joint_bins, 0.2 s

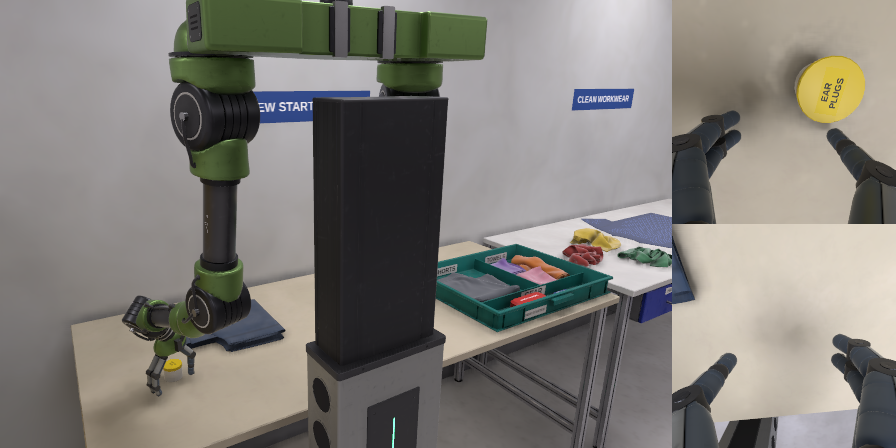R joints 25 -5 99 42 -103 76, 426 -294 150, 8 2 -100, -11 -99 -3, 105, tips 0 -62 145, 12 60 147, -12 60 147. L joints 19 -1 76 41 -76 82, 441 267 31, 0 0 -100, 37 -93 0, 95, tips 0 57 146, 12 -55 147, -12 -55 147. Torso joints 836. Base. Camera -787 509 815, 82 -51 -28, -53 -85 0

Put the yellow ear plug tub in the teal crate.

128 128 128 128 128 128 212 128 128 128 128 128 128 128 128 128 123 135 119 129 132 131 194 128 128 128 128 128 128 128 128 128 128 128 128 128
